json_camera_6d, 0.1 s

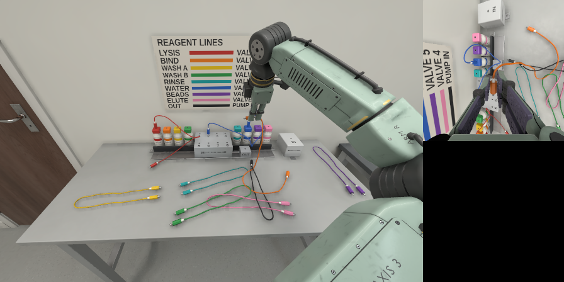R 154 -97 568, 10 50 86, 3 86 -51, 13. Base. Head 6 36. Camera 1363, 0 -81 -58
{"arm": {"position": [0.154, -0.097, 0.568], "rotation": [0.995, -0.079, -0.065, 0.035, 0.862, -0.506], "gripper": 0.013}, "base": [0.000, 0.000, 0.000], "head": [0.100, 0.621]}

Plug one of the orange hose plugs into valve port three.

{"arm": {"position": [0.122, -0.099, 0.581], "rotation": [0.953, -0.300, 0.040, 0.293, 0.883, -0.366], "gripper": 0.000}, "base": [0.000, 0.000, 0.000], "head": [0.099, 0.623]}
